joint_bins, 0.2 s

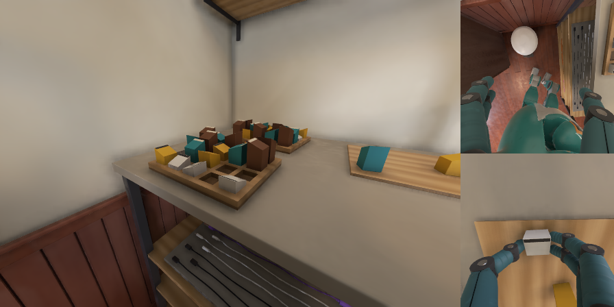R joints 86 127 -119 71 -43 57 2, 162 -768 838, 0 0 -100, -53 85 0, 34, tips 0 -26 146, 12 26 147, -12 26 147. L joints 127 79 -60 135 -53 98 19, 299 165 1066, 1 0 -100, 32 -95 0, 126, tips 0 75 145, 12 -74 147, -12 -74 147. Torso joints 408. Base. Head -26 20. Camera 183 -41 977, 85 -41 -34, -44 -90 0

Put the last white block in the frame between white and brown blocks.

125 132 136 129 124 133 130 38 128 130 127 128 127 127 128 126 127 128 128 128 128 128 128 128 255 128 128 128 128 128 128 128 128 128 128 128 128 128 128 128
